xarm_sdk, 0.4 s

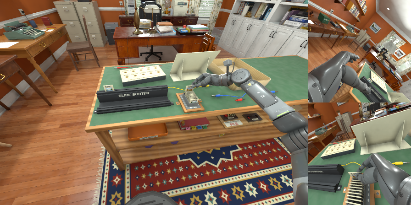R 609 -342 96, 9 78 -62, 99 -15 -5, 0, tips 15 40 124, 16 54 125, 7 45 63, -10 43 56, -22 42 51. L 325 369 336, 71 -67 -20, -69 -73 0, 96, tips 15 12 123, 21 -106 124, 4 -106 125, -13 -107 122, -28 -104 102. Base. Head -10 37. Camera 127 -16 482, 70 -14 -70, -18 -98 2
right.set_servo_cartesian([609.2, -342.1, 96.3, -175.4, -51.6, 77.7])
right.set_gripper_position(0)
right.move_thumb(15.1, 40.3, 123.8)
right.move_index(16.3, 53.6, 125.3)
right.move_middle(6.8, 44.8, 62.7)
right.move_ring(-10.4, 42.5, 55.6)
right.move_little(-22.0, 42.2, 50.9)
left.set_servo_cartesian([324.6, 369.2, 336.3, 179.4, -78.2, -42.9])
left.set_gripper_position(850)
left.move_thumb(15.0, 12.0, 123.1)
left.move_index(21.1, -105.6, 124.2)
left.move_middle(4.0, -106.2, 125.3)
left.move_ring(-12.6, -106.9, 121.5)
left.move_little(-28.2, -104.4, 102.2)
base.move(0.0, 0.0, 0.0)
head.move(-10.3, 37.4)

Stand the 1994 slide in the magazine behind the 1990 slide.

right.set_servo_cartesian([602.7, -340.8, 93.1, -177.4, -51.0, 79.3])
right.move_thumb(16.0, 48.7, 121.4)
right.move_index(18.1, 45.9, 122.5)
right.move_middle(6.7, 44.9, 62.6)
right.move_ring(-10.7, 42.8, 55.3)
right.move_little(-21.3, 41.3, 51.5)
left.set_servo_cartesian([324.7, 369.1, 336.3, 179.2, -78.3, -42.7])
